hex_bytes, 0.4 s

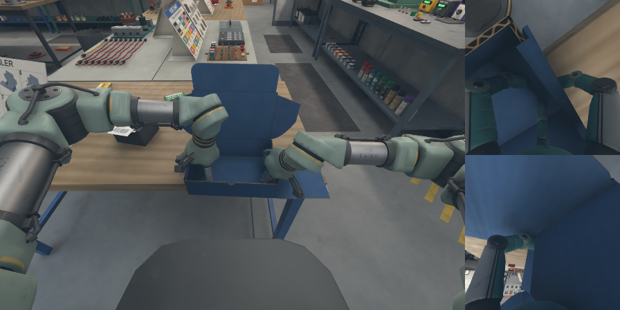R 119 485 401, -16 85 50, -98 -20 2, 0, tips 0 -10 130, 3 5 132, -7 5 132. L -105 478 385, -20 98 8, -98 -21 5, 49, tips 0 32 133, 28 -18 133, -28 -16 133. Base. Head 0 46. Camera 491, 0 72 69, 100 0 0

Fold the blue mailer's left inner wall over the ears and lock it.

800800800800800800F748008008008008008008008008008067F07B5800800800AA98008008007EC819803800800800800800800800800
